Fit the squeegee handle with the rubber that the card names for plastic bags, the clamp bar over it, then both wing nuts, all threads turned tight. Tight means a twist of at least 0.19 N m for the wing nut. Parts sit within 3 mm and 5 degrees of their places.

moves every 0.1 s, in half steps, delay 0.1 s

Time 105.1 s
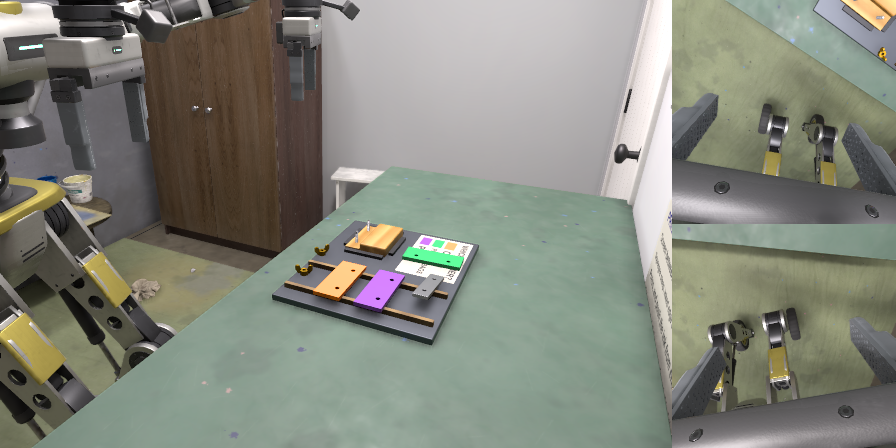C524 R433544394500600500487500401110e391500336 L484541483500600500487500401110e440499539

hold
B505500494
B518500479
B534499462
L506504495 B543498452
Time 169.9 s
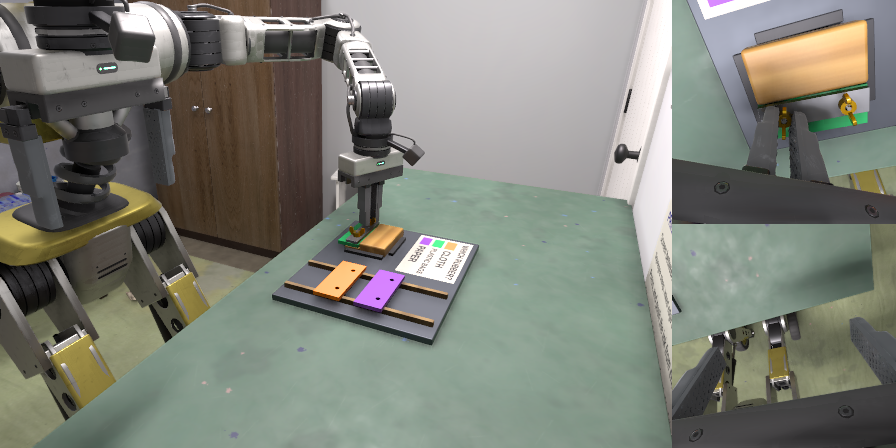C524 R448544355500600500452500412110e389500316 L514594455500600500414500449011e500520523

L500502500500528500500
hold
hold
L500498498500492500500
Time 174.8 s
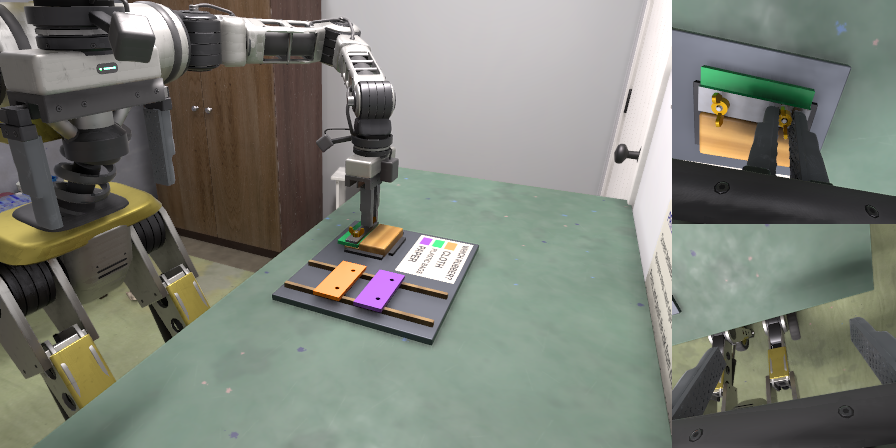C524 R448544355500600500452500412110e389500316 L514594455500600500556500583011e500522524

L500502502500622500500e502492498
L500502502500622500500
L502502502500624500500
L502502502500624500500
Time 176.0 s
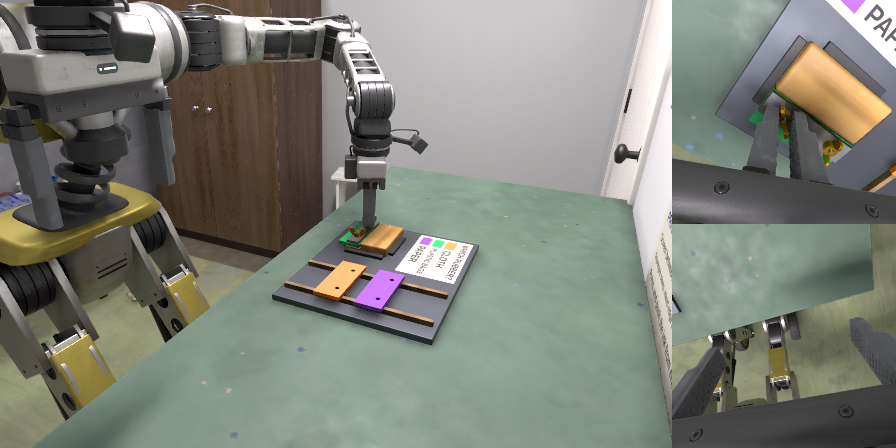C524 R448544355500600500452500412110e389500316 L514594455500600500486500401011e500520524

L502502500500624500500
L502502500500618500500
L502502498500590500500
L502502498500558500524
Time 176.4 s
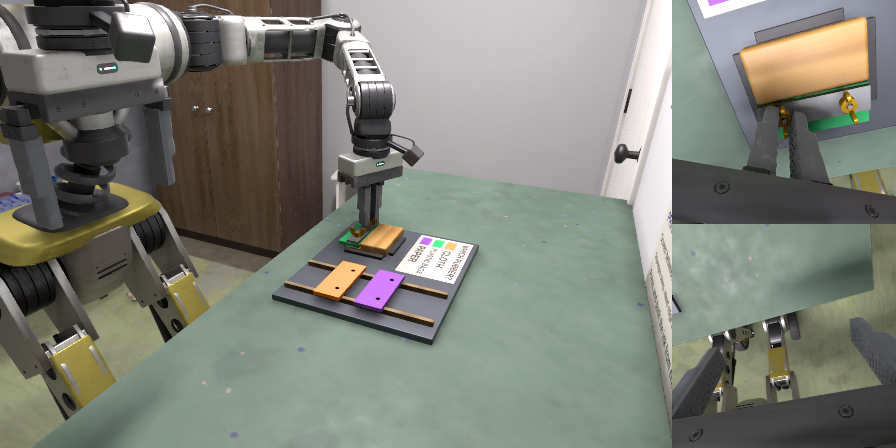C524 R448544355500600500452500412110e389500316 L514594456500600500410500456011e500520523

L502502498500530500500e502494500
hold
hold
L500500500500492500500
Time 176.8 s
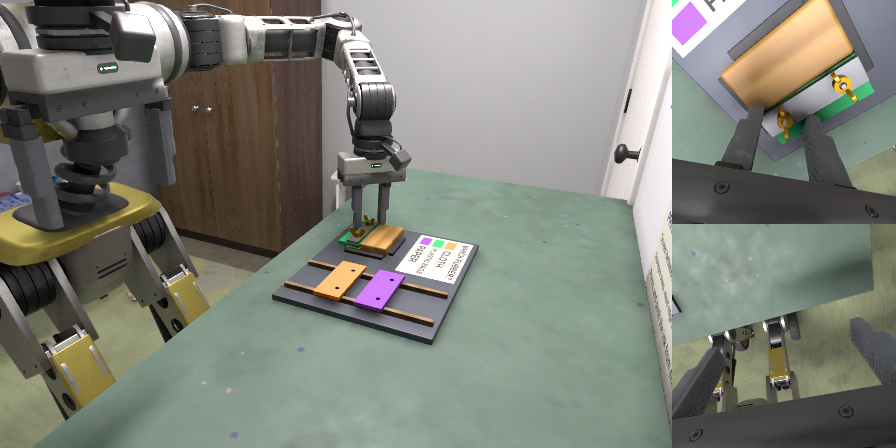C524 R448544355500600500452500412110e389500316 L514594455500600500403500474035e500519523

L500500500500450500500
L500500500500406500500
L500500500500384500500
L500500500500380500500e500498502
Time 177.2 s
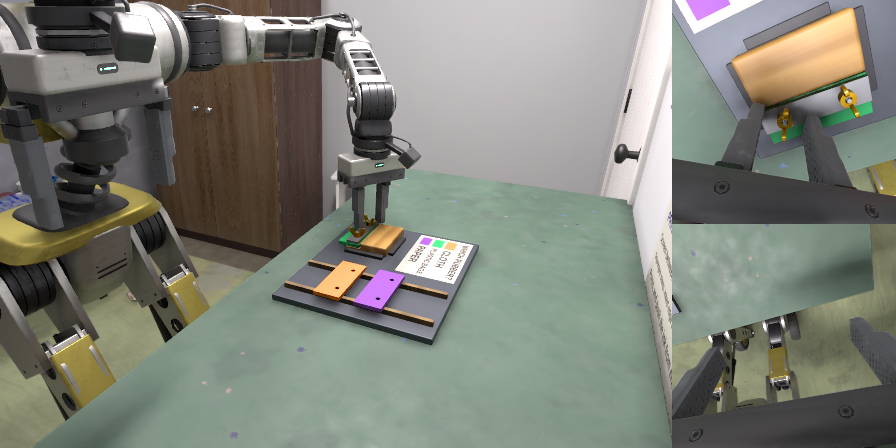C524 R448544355500600500452500412110e389500316 L514594455500600500425500434035e500520523

L500500500500378500500
L500498498500378500500
L500500500500378500500
L500500500500378500500
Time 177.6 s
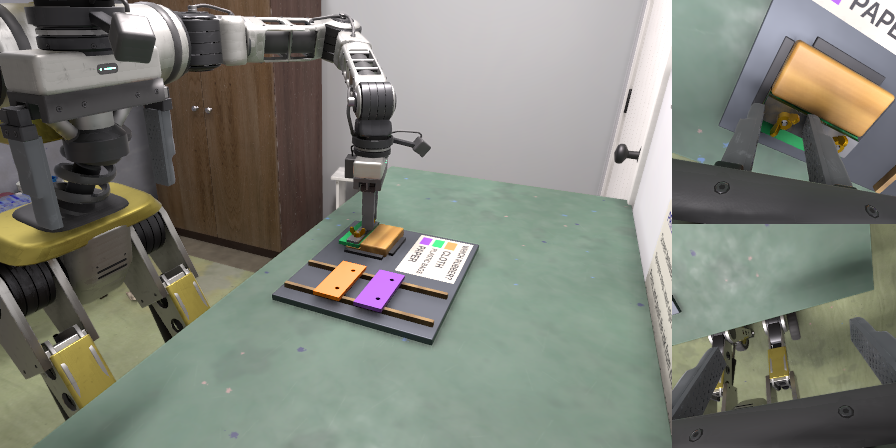C524 R448544355500600500452500412110e389500316 L514594455500600500492500400035e500520523

L500500502500380500500e500498500
L500500500500380500500
L500500500500378500500
L500500500500378500500
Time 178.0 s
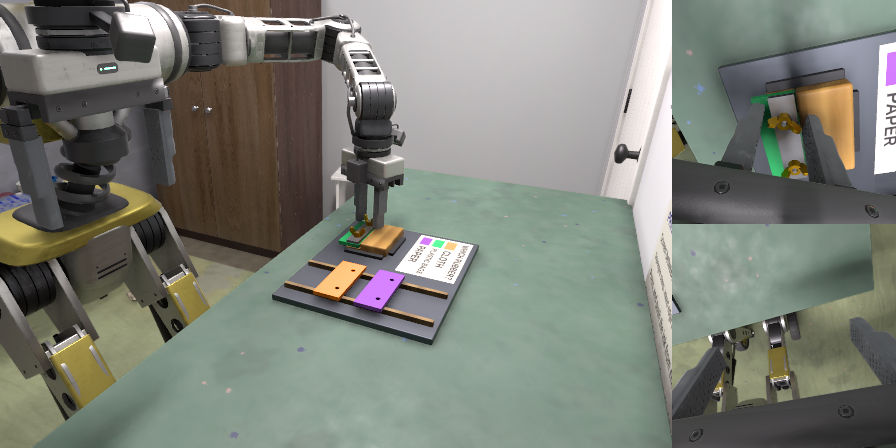C524 R448544355500600500452500413110e389500316 L514594455500600500579500439035e500521524

L500500500500378500500
L500500500500388500465e500500500
L500500500500428500500
hold
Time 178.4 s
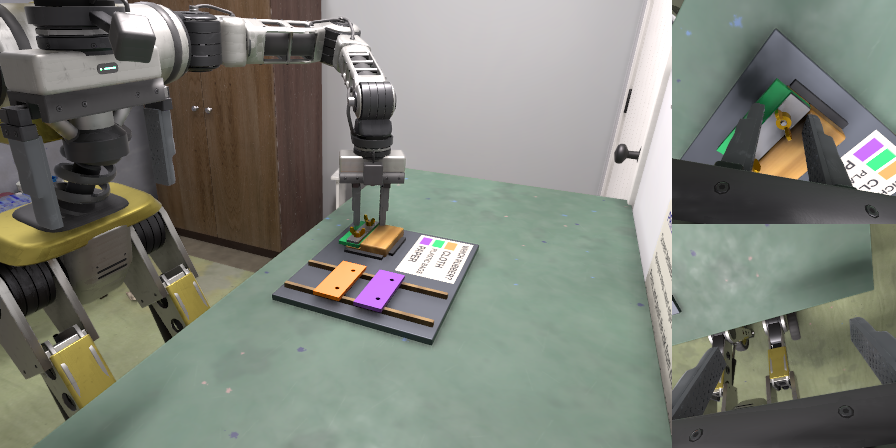C524 R448544355500600500452500412110e389500316 L514594455500600500599500510023e500521524

hold
L500500500502506500500
L500500500500542500500
L500500500500582500500
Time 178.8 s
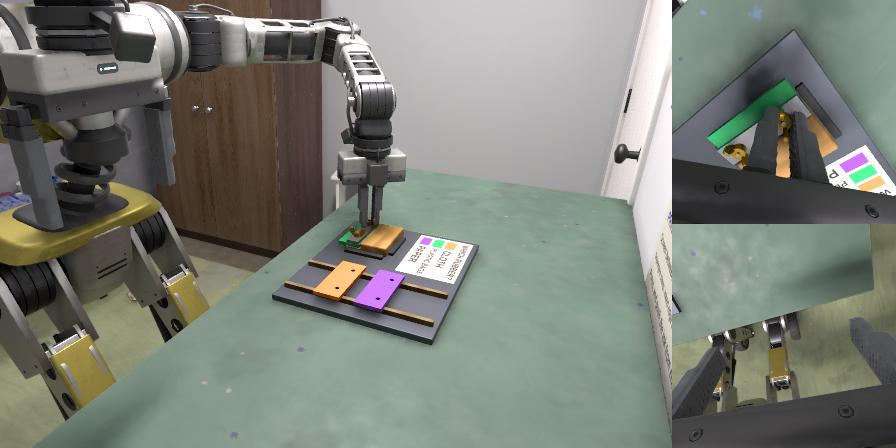C524 R448544355500600500452500412110e389500316 L514594455500600500598500521011e500521524

L500500500500602500500
L500500500500606500500e502494498
L500500500500606500500
L500500500500604500500
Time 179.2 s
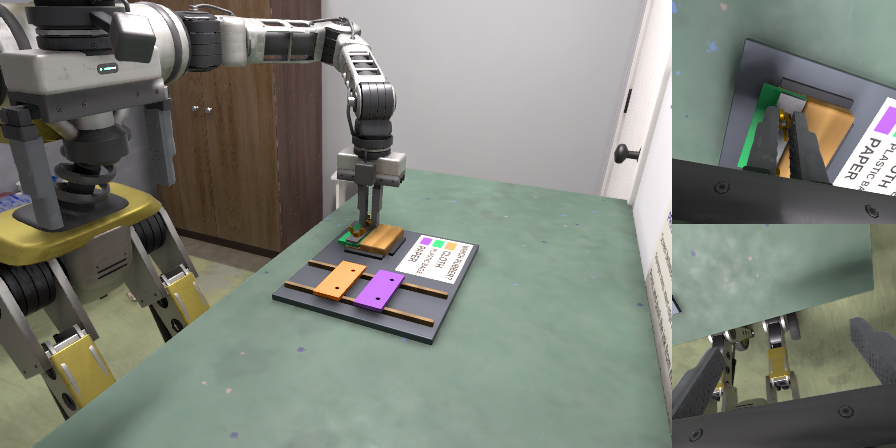C524 R448544355500600500452500412110e389500316 L514594455500600500590500455011e500521524

L500500500500604500500
L500500500500606500500e502494498
L500500500500606500500
L500500500500606500500
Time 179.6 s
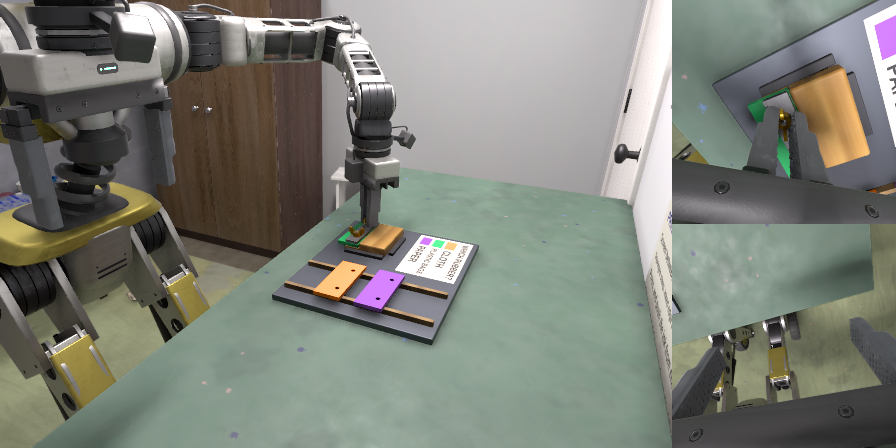C524 R448544355500600500452500412110e389500316 L514594455500600500533500406011e500520523

L500500500500606500500
L500502500500602500500
L500502500500580500500
L500500500500556500500e502494498
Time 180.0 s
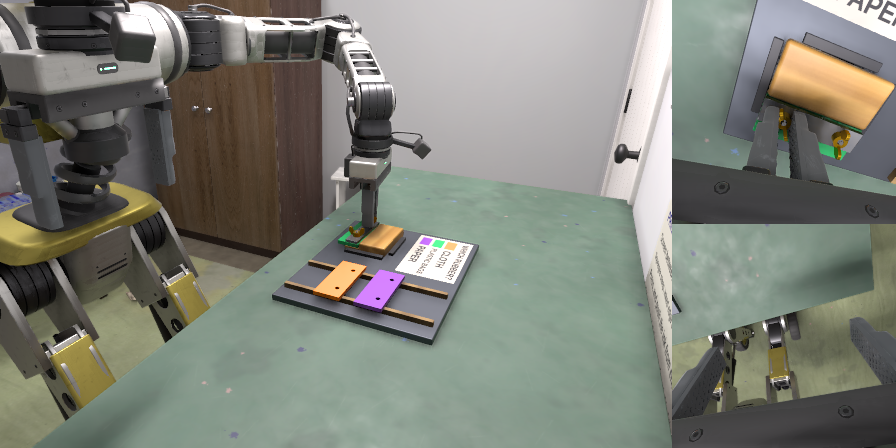C524 R448544355500600500452500412110e389500316 L514594455500600500460500408011e500520523

L500500500500530500500
L500500500500512500500
hold
hold
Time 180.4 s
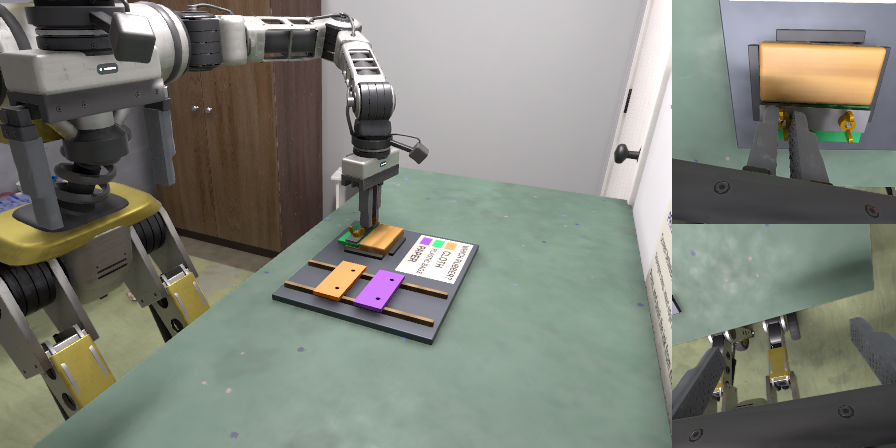C524 R448544355500600500452500412110e389500316 L514594455500600500438500421011e500519523

L500500500500518500500
L500500500500532500500
L500500500500526500500
L500500500500512500500
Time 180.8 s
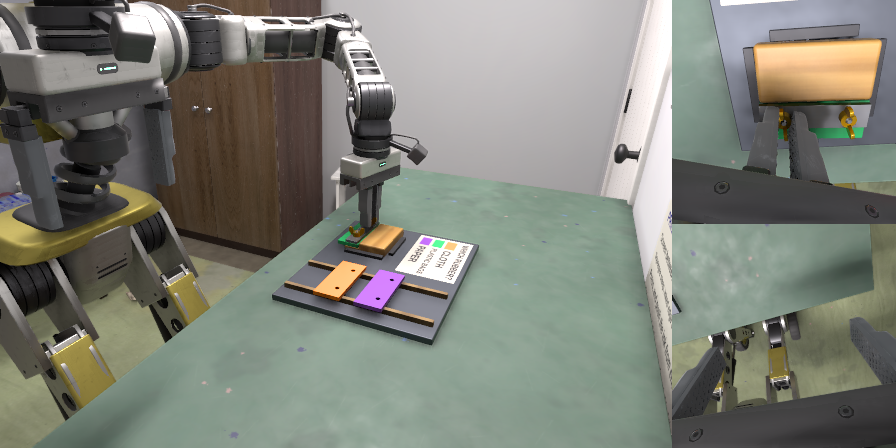C524 R448544355500600500452500412110e389500316 L514594455500600500428500430011e500519523

hold
hold
L500500500500502500520
hold
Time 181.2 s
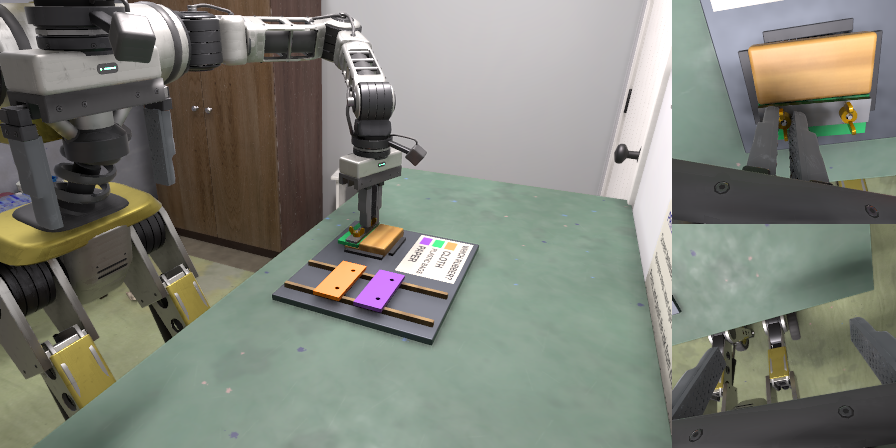C524 R448544355500600500452500412110e389500316 L514594455500600500427500432011e500519523

hold
hold
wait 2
L500490500
L500476502
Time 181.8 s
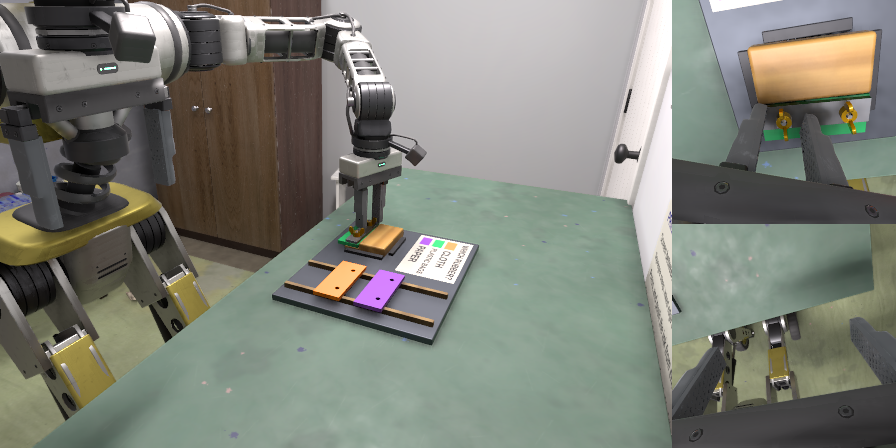C524 R448544355500600500452500412110e389500316 L514594455500600500426500432031e500519523

L500442502
L498414504500500500539
L494406517
L489418531
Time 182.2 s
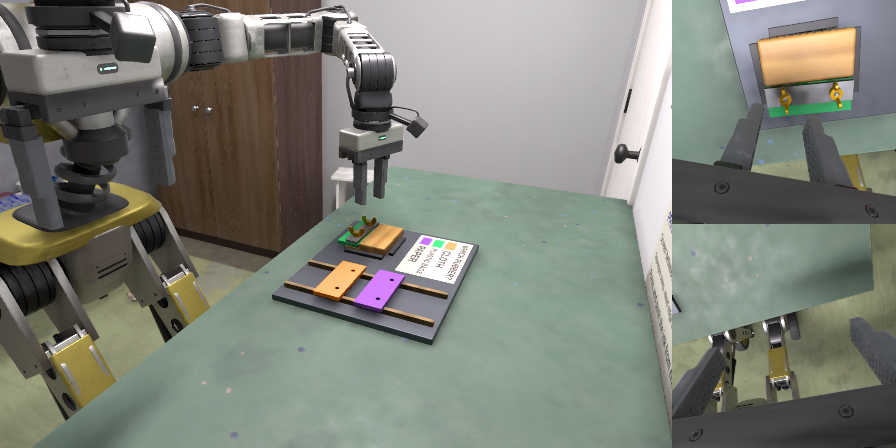C524 R448544355500600500452500412110e389500316 L514580456500600500426500432052e499516525

L486446542
L486476544
L489494533
L494498519
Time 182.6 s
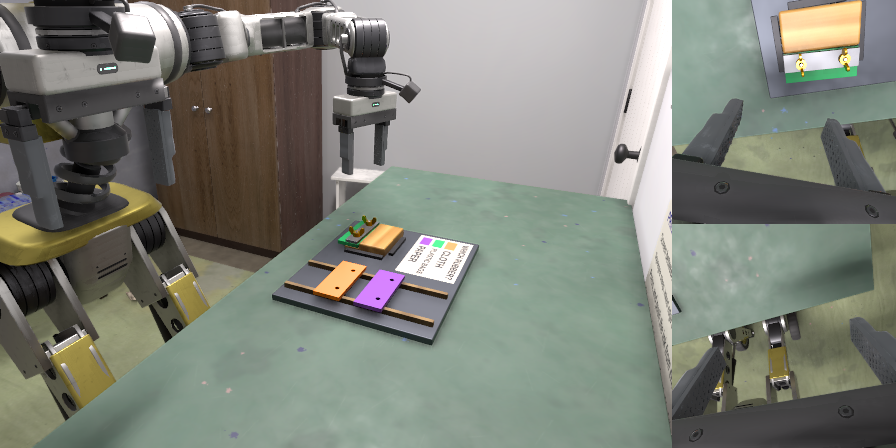C524 R448544355500600500452500412110e389500316 L511571464500600500426500432070e493514533

L499500506
hold
hold
hold
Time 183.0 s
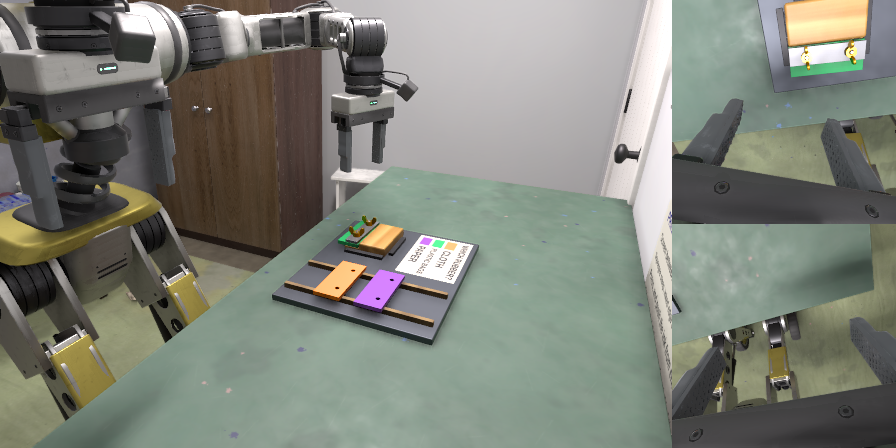C524 R448544355500600500452500412110e389500316 L511571466500600500426500432070e491515535

hold
hold
hold
hold
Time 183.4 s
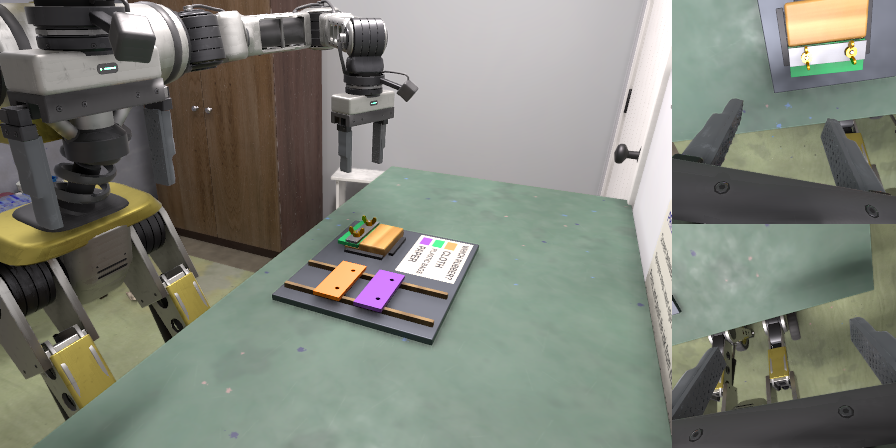C524 R448544355500600500452500412110e389500316 L511571466500600500426500432070e491515535

hold
hold
hold
hold
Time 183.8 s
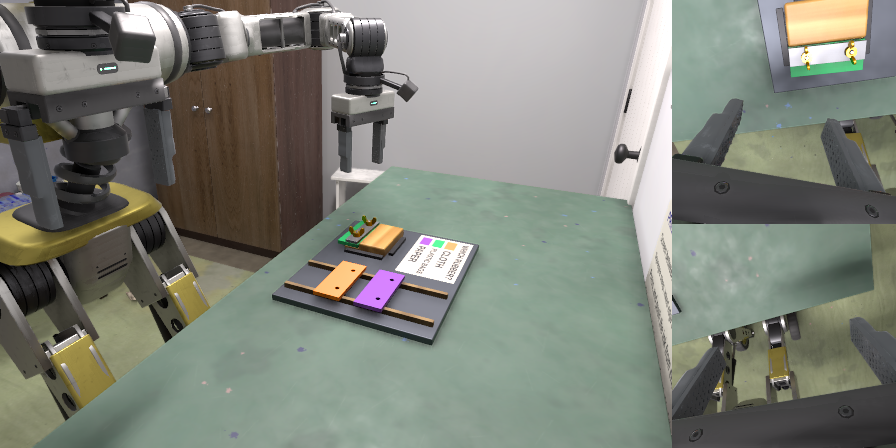C524 R448544355500600500452500412110e389500316 L511571466500600500426500432070e491515535

done
